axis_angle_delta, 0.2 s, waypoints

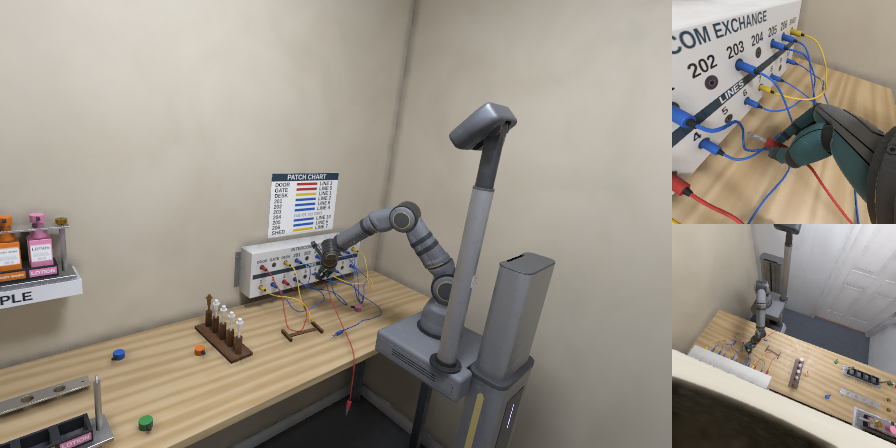R 570 96 147, 53 20 -82, 3 -98 -21, 1, tips 14 30 104, 13 51 105, 6 38 52. Base. Camera -492 1087 777, 69 -68 -26, -68 -73 11

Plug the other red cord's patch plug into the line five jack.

position: 4.2 -1.3 -3.5; rotation: 0.71 -0.20 -0.68 3.4; gripper: 0.0; thumb: 0.1 1.5 -0.5; index: 0.3 -1.5 -0.6; middle: 0.0 0.0 0.0
base: 0.0 0.0 0.0
